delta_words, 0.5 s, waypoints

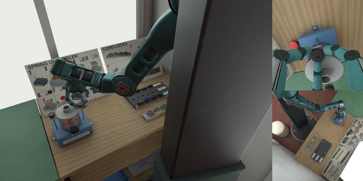R -272 596 688, 0 100 -1, -24 -1 -97, 30, tips 0 -23 153, 20 11 153, -20 12 153. Base. Camera 759, 0 60 80, 100 0 0

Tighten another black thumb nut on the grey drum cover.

R right 0 ccw 62 tipleft 1 open 3t500500500i500500500m499501500 B500500500
